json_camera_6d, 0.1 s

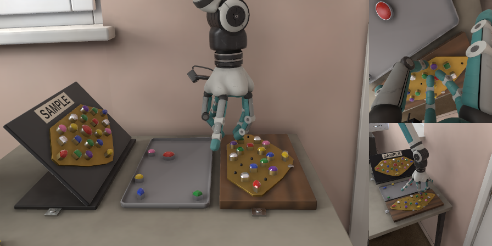R 102 20 877, 6 95 32, 100 -4 -7, 22, tips 0 -20 146, 109 -35 133, 11 14 146, -11 15 146, -109 -36 133. Base. Camera 1100, -5 -95 -31
{"arm": {"position": [0.102, 0.020, 0.877], "rotation": [0.055, -0.319, 0.946, 0.997, -0.035, -0.070], "gripper": 0.022, "thumb": [0.000, -0.020, 0.146], "index": [0.109, -0.035, 0.133], "middle": [0.011, 0.014, 0.146], "ring": [-0.011, 0.015, 0.146], "little": [-0.109, -0.036, 0.133]}, "base": [0.000, 0.000, 0.000]}

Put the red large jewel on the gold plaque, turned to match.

{"arm": {"position": [0.049, 0.022, 0.877], "rotation": [-0.058, -0.307, 0.950, 0.997, -0.064, 0.040], "gripper": 0.034, "thumb": [0.000, -0.024, 0.147], "index": [0.113, -0.036, 0.129], "middle": [0.014, 0.020, 0.146], "ring": [-0.014, 0.020, 0.147], "little": [-0.112, -0.036, 0.129]}, "base": [0.000, 0.000, 0.000]}
